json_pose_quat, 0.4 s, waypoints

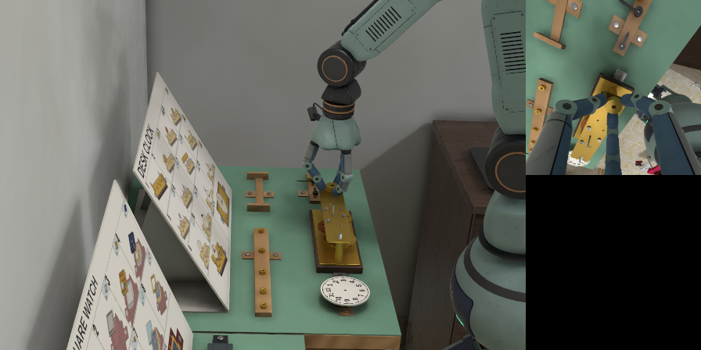R 282 -117 883, 0 0 -100, -100 6 0, 24, tips 0 -20 147, 17 11 147, -18 9 147. Base. Camera 469 1387 1687, -3 -89 -46, -100 1 4
{"arm": {"position": [0.282, -0.117, 0.883], "rotation": [0.000, -0.684, 0.730, 0.002], "gripper": 0.024, "thumb": [0.000, -0.020, 0.147], "index": [0.017, 0.011, 0.147], "middle": [-0.018, 0.009, 0.147]}, "base": [0.000, 0.000, 0.000]}

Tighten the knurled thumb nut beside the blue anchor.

{"arm": {"position": [0.282, -0.117, 0.882], "rotation": [0.004, -0.942, 0.336, 0.001], "gripper": 0.036, "thumb": [0.000, -0.027, 0.147], "index": [0.022, 0.013, 0.147], "middle": [-0.023, 0.013, 0.147]}, "base": [0.001, -0.001, -0.001]}
